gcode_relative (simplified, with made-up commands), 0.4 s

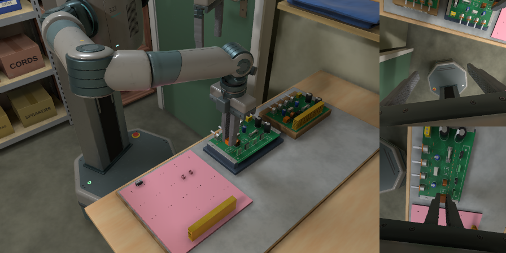R 653 -240 94, 0 -1 -100, 93 -37 0, 14. L 472 -2 264, 0 0 -100, 0 -100 0, 128. Base. Camera 910 -939 753, -38 67 -64, 88 47 -2

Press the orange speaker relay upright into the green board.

T1 G91 G1 X0.4 Y-0.2 Z-2.4 A0.0 B0.0 C-0.3 S0.0
